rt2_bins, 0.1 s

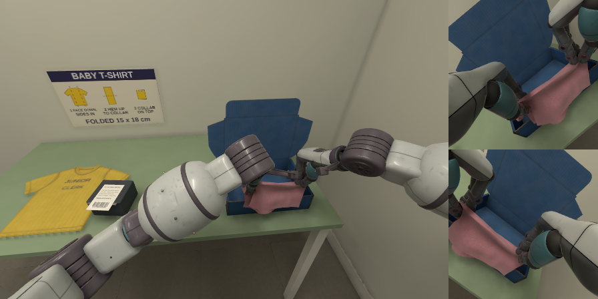R 683 -309 920, 10 1 -100, 98 16 10, 0, tips 20 50 153, 32 63 155, 6 63 154. L 679 -133 917, 9 -1 -100, -98 18 -9, 0, tips 21 -48 154, 32 -62 155, 5 -60 154. Base. Head -5 35. Camera 233 -8 1380, 82 -7 -57, -9 -100 0

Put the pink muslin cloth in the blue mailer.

0 136 128 124 128 131 128 255 128 128 128 128 128 128 128 128 128 136 128 124 128 130 128 255 128 128 128 128 128 128 128 128 128 128 128 128 128 128
